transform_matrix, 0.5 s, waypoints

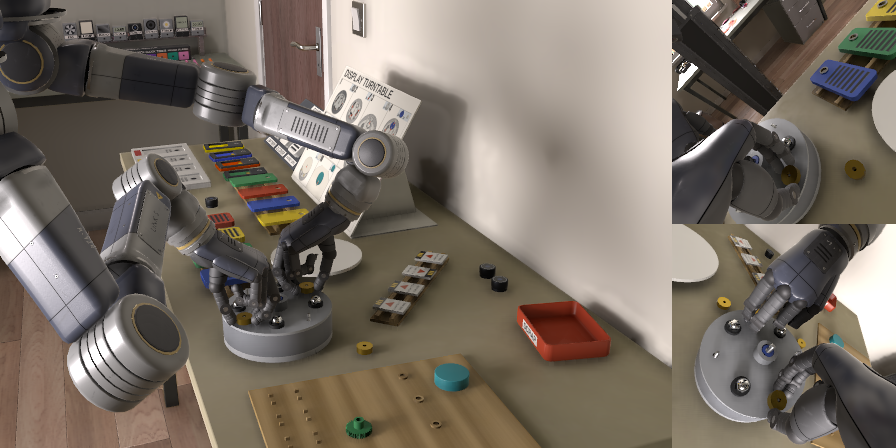R 372 -37 65, 0 0 -100, 100 -1 0, 19, tips 15 29 125, 23 63 125, 6 63 124, -10 40 65, -21 39 59. L 475 46 65, 1 0 -100, 99 -11 0, 20, tips 15 -31 124, 24 -65 126, 6 -65 125, -10 -40 65, -22 -39 59. Base. Camera 345 -1062 596, 15 92 -36, 99 -17 -2
right matrix: 0.007 1.000 -0.003 0.372 1.000 -0.007 0.002 -0.037 0.002 -0.003 -1.000 0.065; gripper: 0.019; thumb: 0.015 0.029 0.125; index: 0.023 0.063 0.125; middle: 0.006 0.063 0.124; ring: -0.010 0.040 0.065; little: -0.021 0.039 0.059
left matrix: 0.112 0.994 0.005 0.475 0.994 -0.112 0.004 0.046 0.004 0.005 -1.000 0.065; gripper: 0.020; thumb: 0.015 -0.031 0.124; index: 0.024 -0.065 0.126; middle: 0.006 -0.065 0.125; ring: -0.010 -0.040 0.065; little: -0.022 -0.039 0.059
base: 0.000 0.000 0.000

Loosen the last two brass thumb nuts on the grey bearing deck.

right matrix: -0.725 0.689 -0.006 0.373 0.689 0.725 -0.006 -0.037 0.001 -0.008 -1.000 0.064; gripper: 0.000; thumb: 0.017 0.048 0.118; index: 0.022 0.055 0.122; middle: 0.006 0.057 0.122; ring: -0.010 0.040 0.059; little: -0.020 0.040 0.054
left matrix: -0.643 0.766 -0.001 0.475 0.766 0.643 -0.001 0.048 0.000 -0.001 -1.000 0.065; gripper: 0.001; thumb: 0.017 -0.041 0.121; index: 0.023 -0.059 0.124; middle: 0.006 -0.060 0.123; ring: -0.010 -0.040 0.060; little: -0.020 -0.040 0.055
